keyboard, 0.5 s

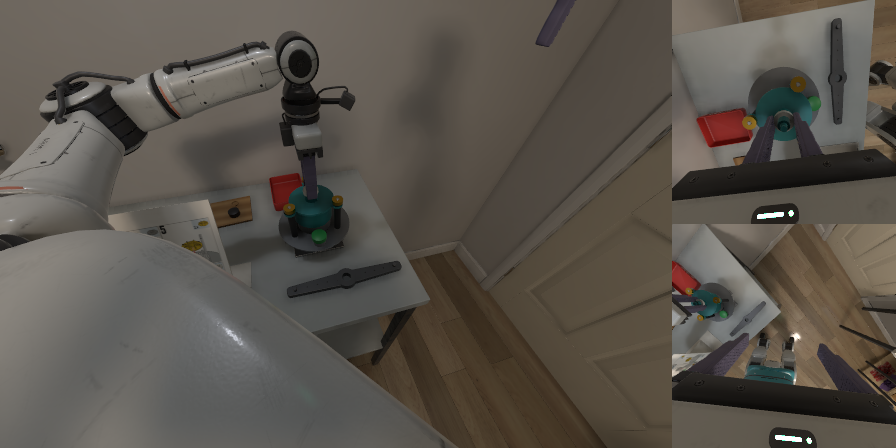R 237 28 206, 0 100 0, 82 0 -57, 128. L -62 346 429, 0 100 0, 25 0 -97, 34. Base. Head 35 48. Camera 1363, 0 74 67, 100 0 0

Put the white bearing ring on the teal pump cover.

L> z16
